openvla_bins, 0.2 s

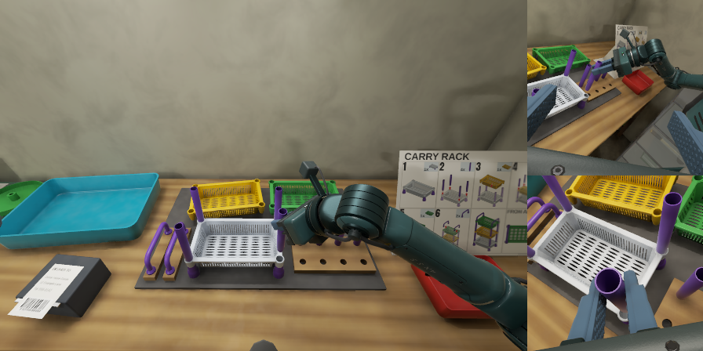R 39 101 491, -47 25 85, 75 -39 53, 19. L -273 67 197, 83 -9 55, 55 29 -78, 110. Base. Head 0 36. Camera 1352, 0 -81 -59

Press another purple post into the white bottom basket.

128 137 127 128 128 128 23 128 128 128 128 128 128 255 128 128 128 128 128
